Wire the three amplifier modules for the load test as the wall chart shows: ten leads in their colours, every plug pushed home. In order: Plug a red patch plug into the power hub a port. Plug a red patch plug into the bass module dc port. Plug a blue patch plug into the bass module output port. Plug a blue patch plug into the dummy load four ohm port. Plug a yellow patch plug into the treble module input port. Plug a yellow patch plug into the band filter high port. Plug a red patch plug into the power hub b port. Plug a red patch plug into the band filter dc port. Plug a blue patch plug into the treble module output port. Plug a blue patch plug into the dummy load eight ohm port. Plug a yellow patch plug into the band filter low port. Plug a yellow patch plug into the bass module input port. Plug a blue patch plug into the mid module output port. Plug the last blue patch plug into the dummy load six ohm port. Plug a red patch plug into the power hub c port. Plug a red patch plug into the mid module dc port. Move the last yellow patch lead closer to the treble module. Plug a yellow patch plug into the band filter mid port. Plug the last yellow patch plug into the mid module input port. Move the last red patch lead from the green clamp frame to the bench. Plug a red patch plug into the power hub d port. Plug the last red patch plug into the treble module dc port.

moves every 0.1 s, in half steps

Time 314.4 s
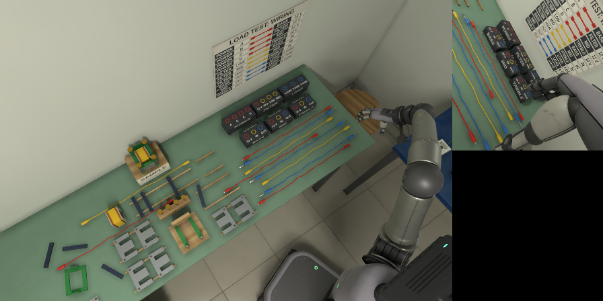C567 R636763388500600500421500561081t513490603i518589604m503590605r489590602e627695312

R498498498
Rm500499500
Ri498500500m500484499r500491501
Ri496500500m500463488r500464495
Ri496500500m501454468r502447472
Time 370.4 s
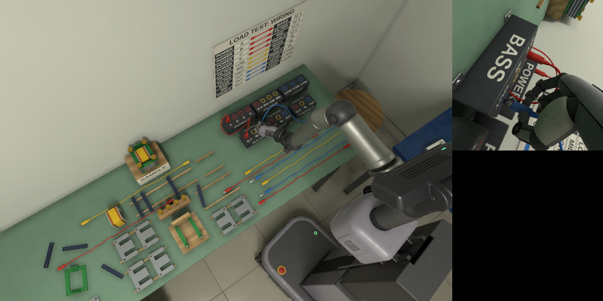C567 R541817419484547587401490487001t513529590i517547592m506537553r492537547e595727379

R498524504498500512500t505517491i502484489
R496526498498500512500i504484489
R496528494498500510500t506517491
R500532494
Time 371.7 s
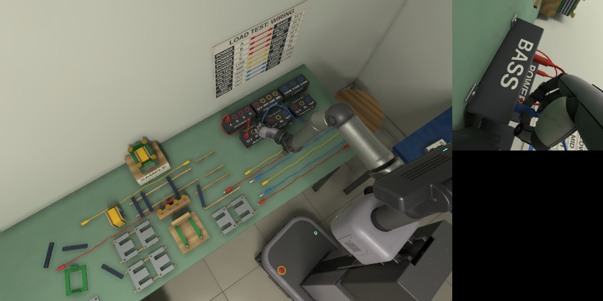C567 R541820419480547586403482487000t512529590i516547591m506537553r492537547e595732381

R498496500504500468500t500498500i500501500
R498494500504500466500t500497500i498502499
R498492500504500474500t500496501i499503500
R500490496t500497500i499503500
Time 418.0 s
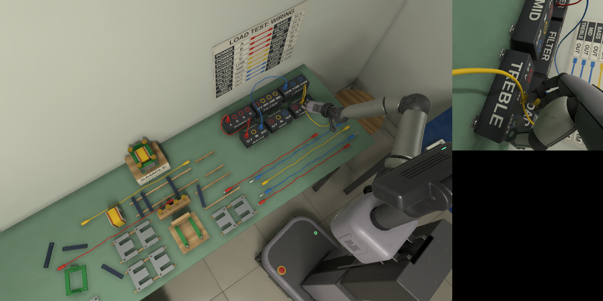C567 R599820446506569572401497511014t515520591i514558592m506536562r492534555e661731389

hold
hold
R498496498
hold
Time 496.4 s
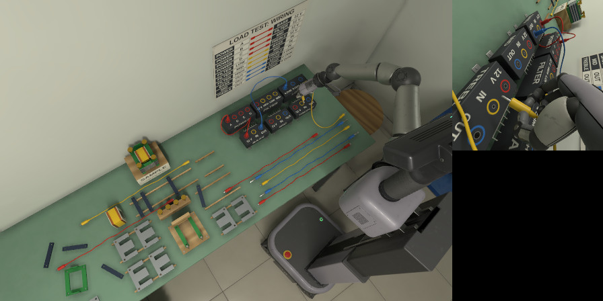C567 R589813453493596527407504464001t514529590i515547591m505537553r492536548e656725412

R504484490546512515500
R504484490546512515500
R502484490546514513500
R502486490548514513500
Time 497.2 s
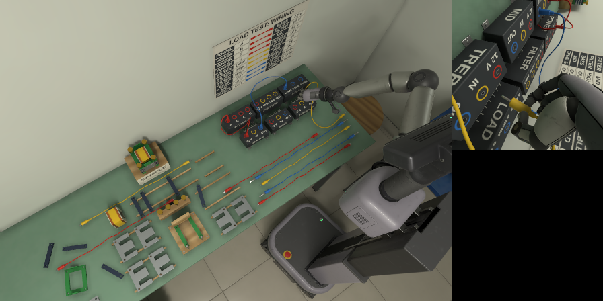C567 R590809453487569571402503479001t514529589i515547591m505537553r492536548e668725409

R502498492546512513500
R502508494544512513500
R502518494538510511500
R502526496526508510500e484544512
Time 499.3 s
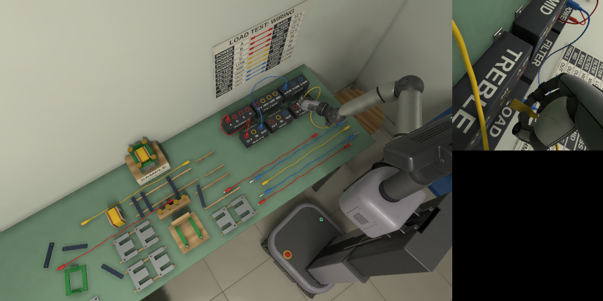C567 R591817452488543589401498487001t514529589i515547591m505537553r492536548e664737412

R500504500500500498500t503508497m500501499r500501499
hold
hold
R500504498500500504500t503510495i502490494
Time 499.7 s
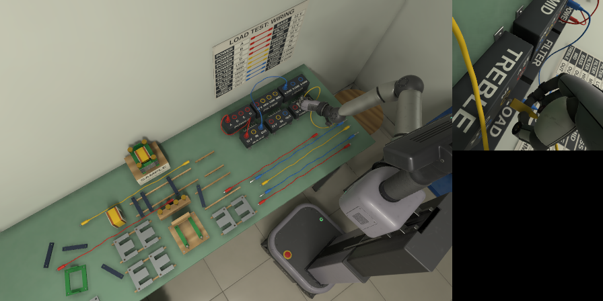C567 R591817453488543589401499487002t514529589i516547591m505538552r492537547e663737412

R500504498498500510500t504516492i503486491m500500501
R500510498498500514500t504516491i503485490
R500516498498500516500t504517491i503484489
R502518496498500518500i503484490
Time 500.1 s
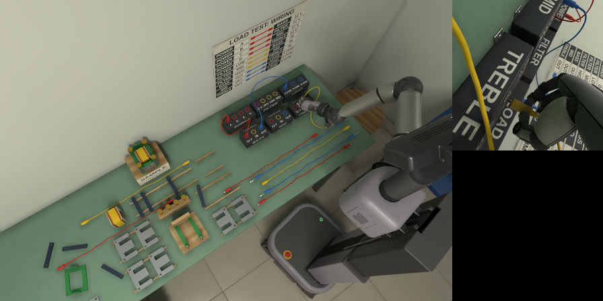C567 R590818453485543589401491487000t513530589i516547591m505538553r492537547e664739412

R504518496498500518500
R506520500496500518500
R506522504496500516500
R502524504
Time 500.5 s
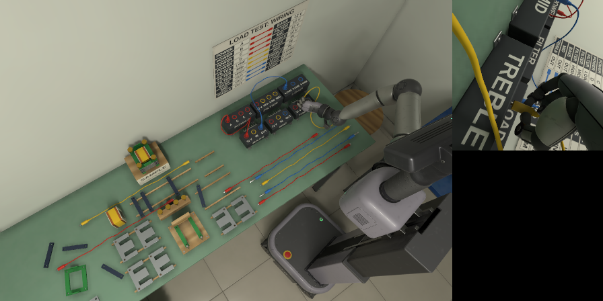C567 R591819452481542589402482488000t511530589i516547591m505538553r492537547e664742412

R500526504
R498520502
R500518500
Rt506516492
hold
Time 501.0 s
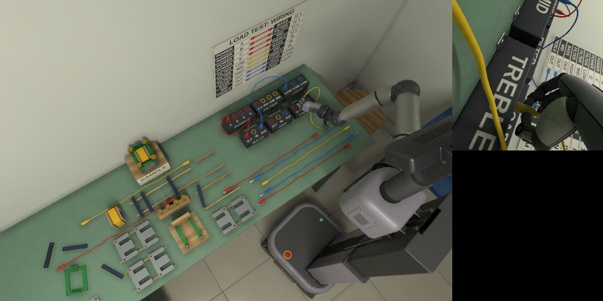C567 R591820452480542589403479488000t510530589i516547591m505538553r492537547e663743412

hold
R502506500500500488500t504508497i502491496
R502496500502500478500t501500500i500499500
R500494500504500468500t500498500i499501500e506476498
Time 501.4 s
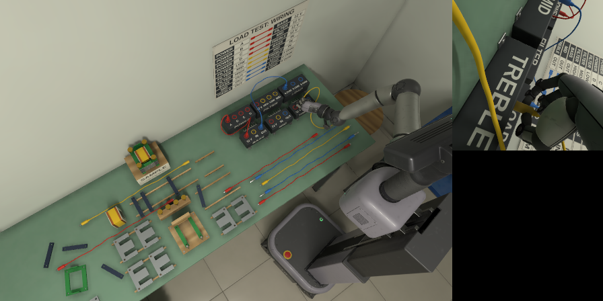C567 R591820452482543589402485488001t510529589i517548592m505538553r492537547e664742412

R500492500504500466500t500497500i498502499
R500492500504500474500t500496501i499503499
R500488496t500497501
R500480482t500499500
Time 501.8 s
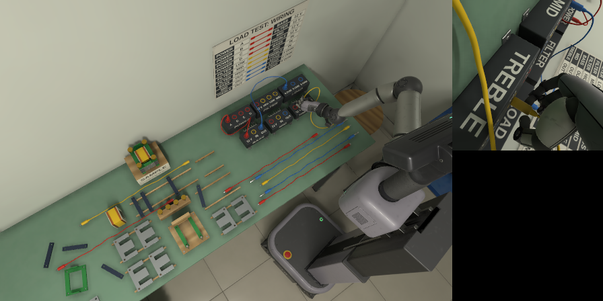C567 R591819453488543589401498488007t510526589i515551591m505538553r492537547e664739412

R502468468t500501499
R504444466t502500500i499502500m500499504r500499504
R504420472t503500501i499502501m500500505r500497505
R502390482t504499502m500500505r500498506
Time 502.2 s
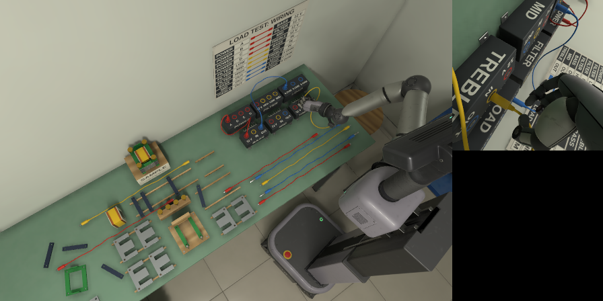C567 R592812449488543589401499488007t512526589i515553591m505537556r492535550e668735411

R502370488500502500500t503497501i500503500m500500505r500499504e573450461
R514362494496512502500m500499504r500500503
R530368500492522504500i500502500r500500502
R550390505488534506500
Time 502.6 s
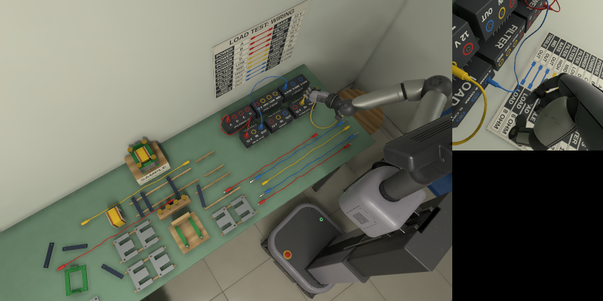C567 R595790448494545589400498494011t514523590i515556591m505537562r492534555e680726404

R564414513484542506500m500500501r500500501
R576438517484548506500e513414456
R586454523482552506500e481390456
R592464525484554506500e449368453
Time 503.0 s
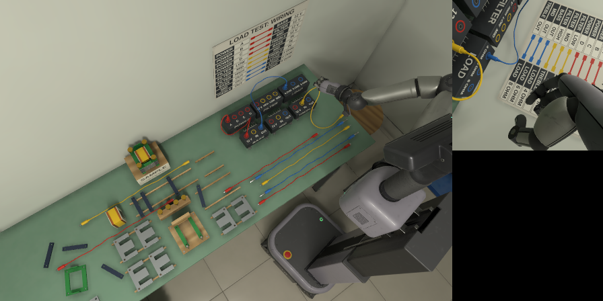C567 R607781450513554583402495518011t515523590i515556591m505537562r492534555e683715398

R596470527484554506500e423360447
R598472527484554506500e411370445
R598472529484554506500e409388445
R598472529484554506500e417410447
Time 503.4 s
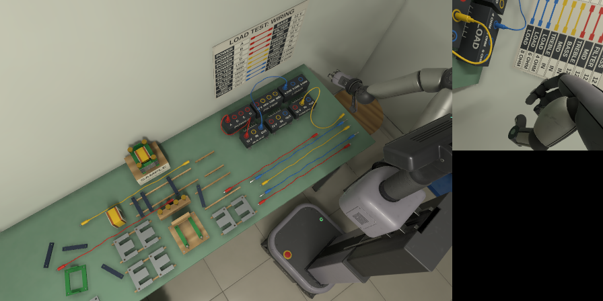C567 R623777454533562572411495545011t515523590i515556591m505537562r492534555e672694389

R596474527484552506500e425430451
R590476525484550506500e425444457
R580478523486544506500e424456465
R556482515490532504500
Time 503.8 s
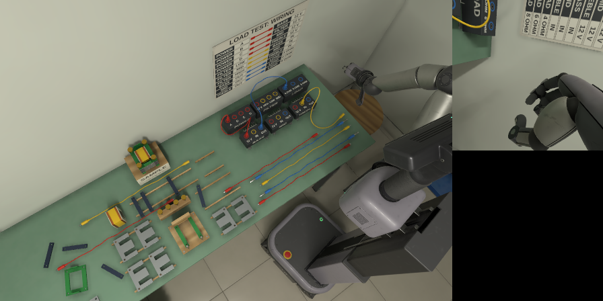C567 R636775458546568557424496565011t515523590i515556591m505537562r492534555e661685382

hold
hold
hold
hold
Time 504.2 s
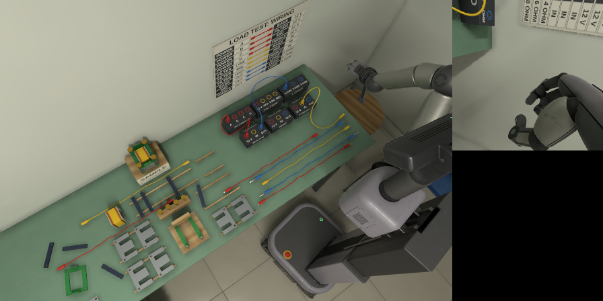C567 R640773459549570552429497571011t515523590i515556591m505537562r492534555e656683380

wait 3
R498500498
hold
hold
B499504500
B495516500
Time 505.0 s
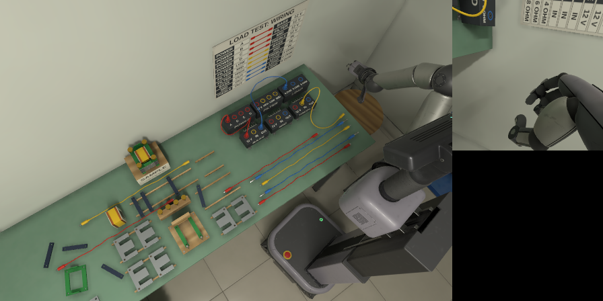C567 R640774458549570552429497571011t515523590i515556591m505537562r492534555e656683380

B489531500
B485543501
B484546501
B487541501
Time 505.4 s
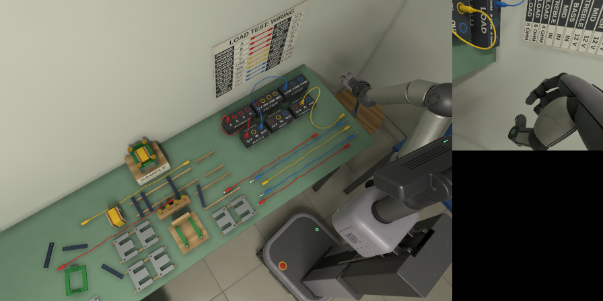C567 R630773441550569552429497571011t515523590i515556591m505537562r492534555e648682365

B491527500
hold
R504506510
hold
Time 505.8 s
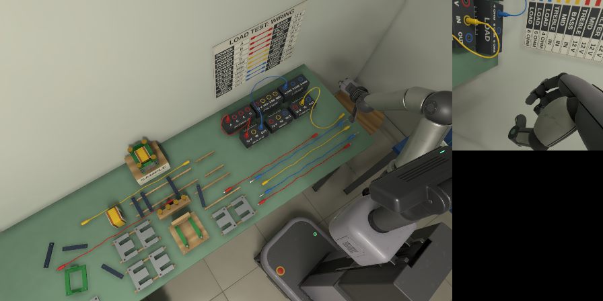C567 R629774438549570552429497571011t515523590i515556591m505537562r492534555e645683359

hold
hold
hold
hold
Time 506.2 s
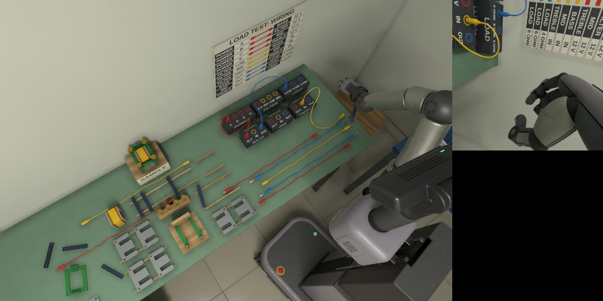C567 R628773437549570552429497571011t515523590i515556591m505537562r492534555e645683359

hold
R502516496e496506510
R502532492e490512522
R506556488e483522538
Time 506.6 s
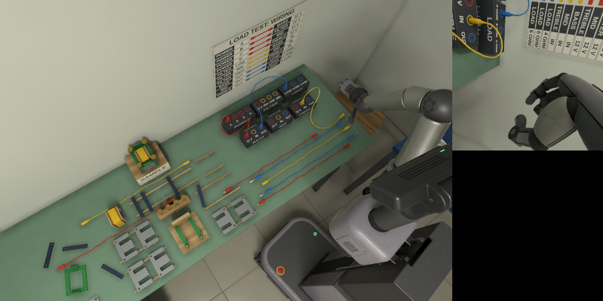C567 R629776437549570552429497571011t515523590i515556591m505537562r492534555e644683360

R510574488e487534552
R514594486e499552566
R516608484e513570578
R516616482e521582580
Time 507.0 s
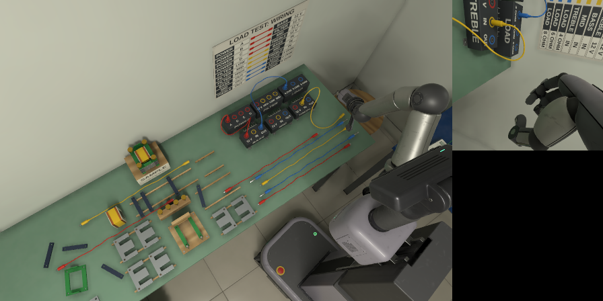C567 R631791435549570552429498571011t515523590i515556591m505537562r492534555e643690370

R514614484e521588576
R512602486e519586566
R508586488e515576552
R506570490e513564540
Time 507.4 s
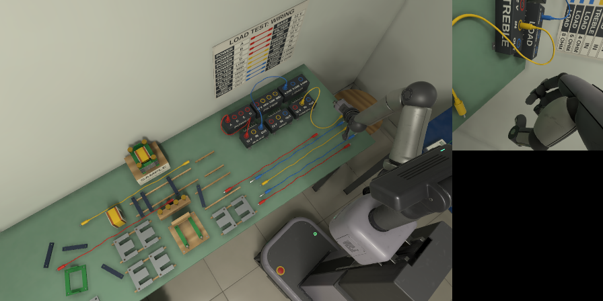C567 R633807434549570552429497571011t515523590i515556591m505537562r492534555e646703381

R504556492
R502536494
hold
R500506498
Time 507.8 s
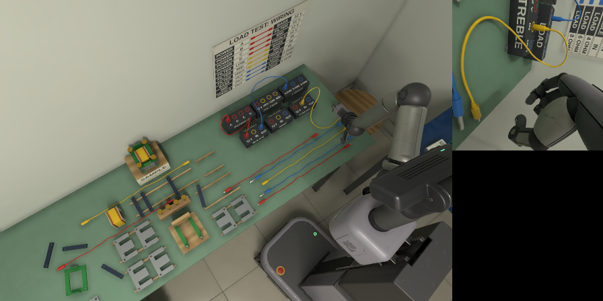C567 R633813433549570552429497571011t515523590i515556591m505537562r492534555e646709384

hold
hold
hold
R506514504496500496500
R514530510492502490500
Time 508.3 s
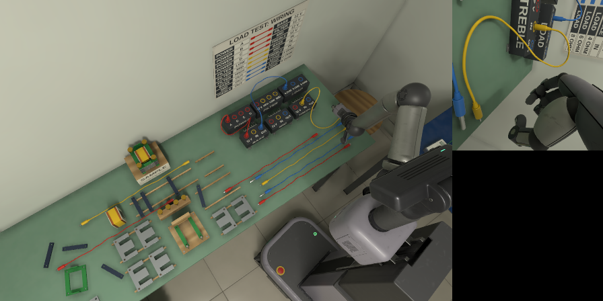C567 R634814433550570551429499571011t515523590i515556591m505537562r492534555e646710385

R522550516488502486500
R526562522484502484500
R526564522484500484500
R526562520484500484500e482546520
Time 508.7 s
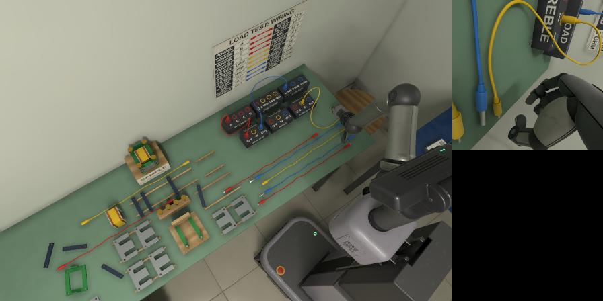C567 R638823437556569545430510571011t515523590i515556591m505537562r492534555e643716388

R520554514488500488500
R514546508492500492500
R508536504494500494500
R504528502
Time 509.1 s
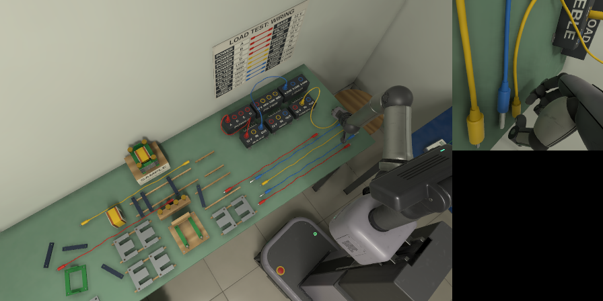C567 R640830438560568542431517570011t515523590i515556591m505537562r492534555e641722390

R496518504
R490510508500500500500
R484504512
R482500514502500502500
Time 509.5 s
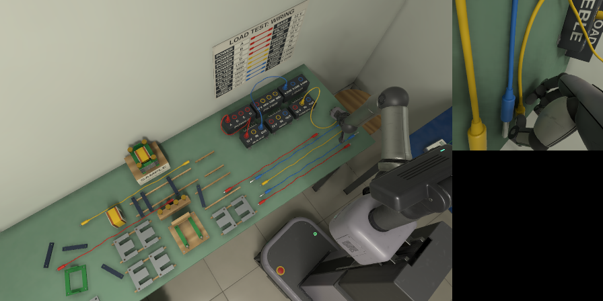C567 R639833440560568542431518570011t515523590i515556591m505537562r492534555e639724391

R482498516508500506500
R484498514514500512500
R488502510520500520500
R494506504522500522500
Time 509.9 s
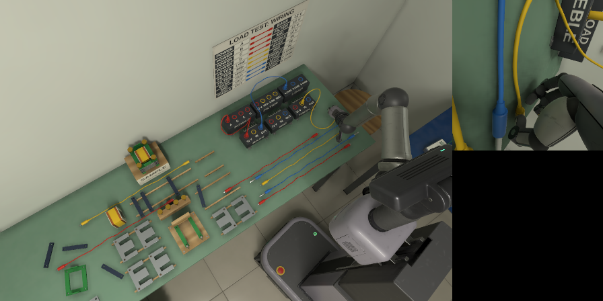C567 R637833442556569546430508571011t514523590i515556591m505537562r492534555e640726391

R498508500518500520500e546528499
R500506500514500514500
R500506500t501500501
hold
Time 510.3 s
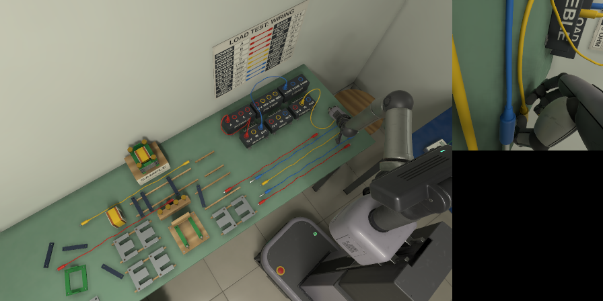C567 R636834442551569551430498572011t514523590i515555591m505537562r492534555e646730391

hold
Rt501504500i500496500
hold
Rt501504500i500495500
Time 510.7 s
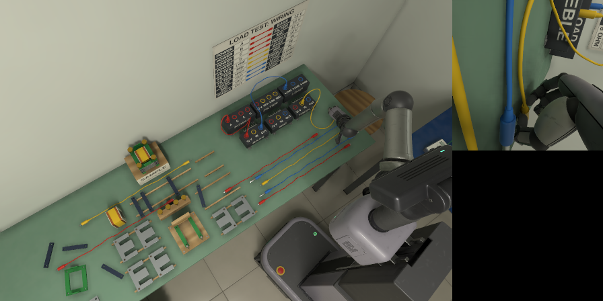C567 R636834442550569552430497572007t513526590i515553591m505537562r492534555e646730391

R500502498i500495500
Rt501502500
Rt501502500i501495500
Rt501497500i501495500
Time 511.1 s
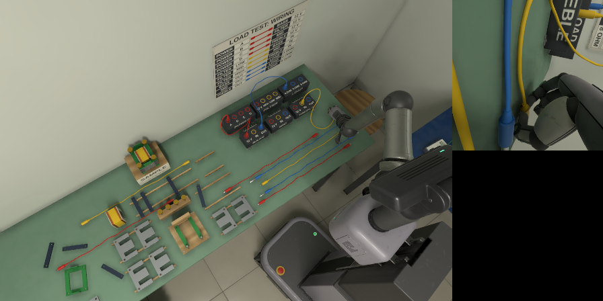C567 R636833443550569552430497572004t514528590i515550592m505537562r492534555e646730392

Rt500498500i500499500
Rt501503499i501497498m500500499r500500499
Rt501508497i501493496m500500497r500500497
R502502496t502510496i502491495
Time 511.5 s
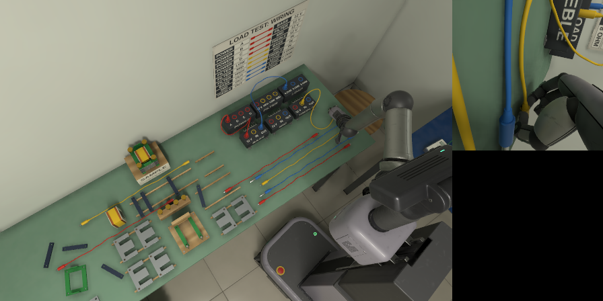C567 R636834443550569552430497572002t514529589i515549591m505537560r492534553e646730392

R502494496t501508497m500500497r500500498
R500486496i502491496m500500497r500500498
R494470498r500500498
R484456500t500505498i500493497m500500497r500500498
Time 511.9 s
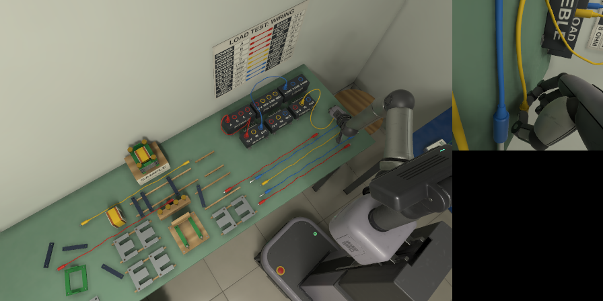C567 R636831442550569552430497572001t515529590i517548592m505537557r492534551e646729391

R474444500t500502499i499496498r500500498
R468442500m500500498r500500498
R474456500m500500498r500501498
Rt500504499i501495498m500501498
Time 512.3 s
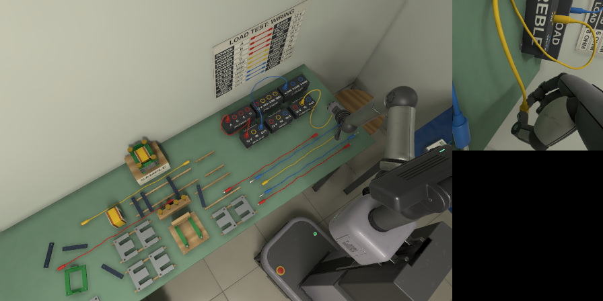C567 R632824443550569552430497572002t515528590i515548592m506537554r492535548e644722390

R494488498
hold
hold
hold
R486484500498504508500t501505498i501494496r500501499
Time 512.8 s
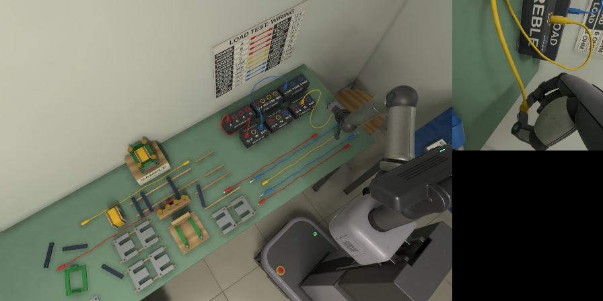C567 R631823443550569552430497572002t514528590i515548592m506538553r492535548e644720389

R472468502496510518500t501508497i502492495e516476490
R456448505492516530500e522464484
R444438507491520538500e524456480
R438432507489522542500i501491495e520452476
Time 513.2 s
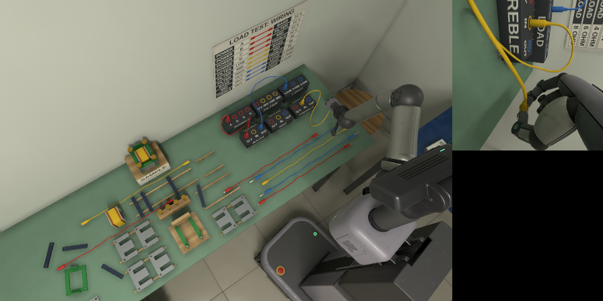C567 R626817443544577546436491576002t515529590i517548592m506538553r492536547e646716387

R434430509489524544500e514458478
R432432509489524544500e512462478
R430434507489524544500
R428440507489524544500
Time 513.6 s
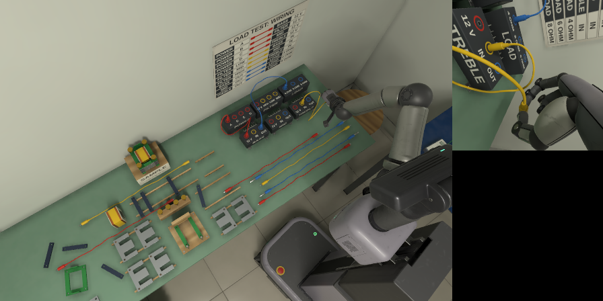C567 R615807444530589536449483585001t514529590i519548592m506538553r492536547e648709384

R426446507489524544500
R424452509489524544500
R422456509491524546500
R420462509491524546500t502509496i499491494m500500499
